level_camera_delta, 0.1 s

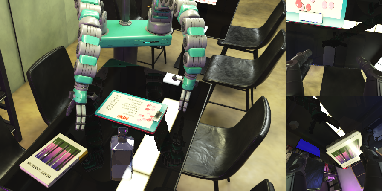R -248 973 1043, -21 90 -38, 51 -23 -83, 126, tips 0 -75 145, 12 74 147, -12 74 146. L 268 973 1220, -3 100 1, 30 0 96, 113, tips 0 66 145, 12 -64 147, -12 -65 147. Camera 1065, 4 62 79, 100 -6 0

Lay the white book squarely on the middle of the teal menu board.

R488508456496485514500t500500500i500500500m500500500 L513497511500500499501t500500500i500500500m500500500
